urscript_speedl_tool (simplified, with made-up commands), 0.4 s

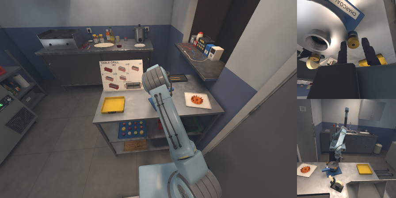R 76 595 649, 0 100 1, -39 1 -92, 34. Base. Head -6 44. Camera 1581, 0 70 72, 100 0 0

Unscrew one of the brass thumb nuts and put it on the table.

speedl(in_tool([0.030, 0.014, 0.000, 0.00, 0.01, 2.19]), a=5)
rq_move(134)
set_base([0.000, 0.000, 0.000])
set_head([0.00, 0.00])
